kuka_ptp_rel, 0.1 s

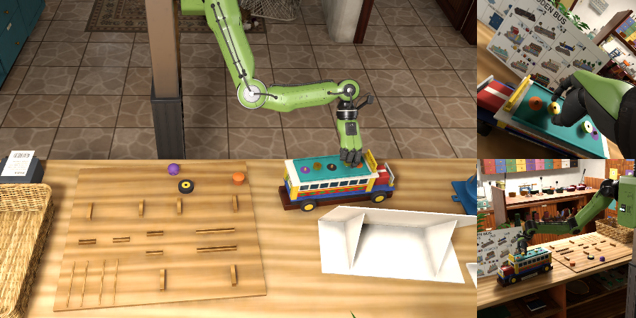R joints 17 39 84 -96 79, 472 -526 170, 0 -1 -100, 2 -100 1, 13, tips 7 28 125, 24 68 125, 6 44 69, -10 42 62. Torso joints 880. Base. Camera 1 -1477 1172, 9 69 -72, 100 -8 4

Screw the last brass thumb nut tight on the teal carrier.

GRIP(2.8)
SET_thumb({thumb_x 2.1, thumb_y 1.9, thumb_z 0.0})
SET_index({index_x -2.0, index_y -2.1, index_z 0.0})
